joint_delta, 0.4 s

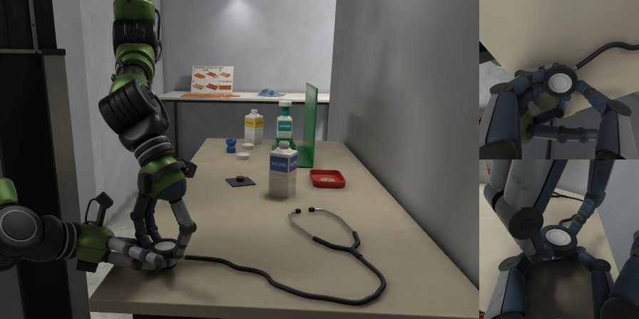R joints 5 -7 48 78 -71 -49, 395 -53 20, 75 61 -25, 66 -70 28, 62, tips 0 -23 147, 12 104 128, -12 10 142. L joints -47 0 77 -34 -51 -122, 393 -49 38, -1 0 -100, 100 -9 -1, 45, tips 0 34 145, 12 -29 147, -12 -28 146. Torso joints 811. Base. Camera 812 -499 344, -50 83 -25, 86 52 1

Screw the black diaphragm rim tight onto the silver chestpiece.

R501501498498497502485t500511497i500500500m500481490 L547475527707625121485t500477493i500520494m500518495 B500500500
